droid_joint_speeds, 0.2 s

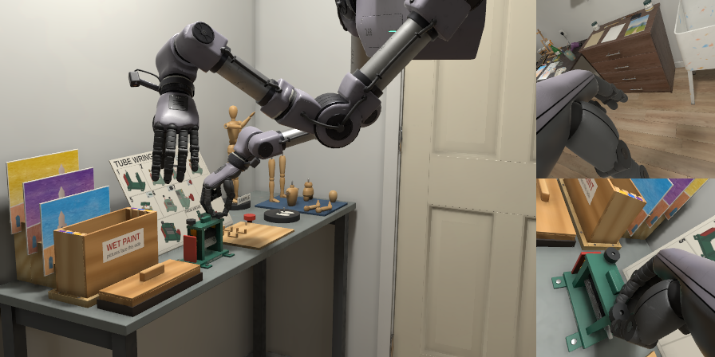R joints -22 28 99 20 -40 12, 360 -428 126, -1 1 -100, 100 -7 -1, 18, tips 14 29 124, 22 62 126, 5 60 125, -12 42 56, -28 40 51. L joints 34 -12 91 131 108 -113, 597 198 373, 12 -2 -99, -13 -99 0, 96, tips 15 12 123, 26 -105 124, 5 -106 125, -16 -106 122, -40 -102 103. Torso joints 686. Base. Camera 760 1426 601, -28 -94 -20, -96 28 0

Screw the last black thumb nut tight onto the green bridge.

[0.21, -0.60, -0.16, -1.81, -0.69, 2.37, 0.97, 0.000, 0.000, 0.000, 0.000, 0.000, 0.000, 0.000, 0.000, 0.000, 0.000, 0.000, 0.000, 0.000, 0.000, 0.000, 0.00, 0.00, 0.00, 0.00, 0.00, 0.00, 0.00, 0.000, 0.000, 0.000, 0.000, 0.000, 0.000, 0.000, 0.000, 0.000, 0.000, 0.000, 0.000, 0.000, 0.000, 0.000, 0.000, 0.000, 0.000, 0.00]
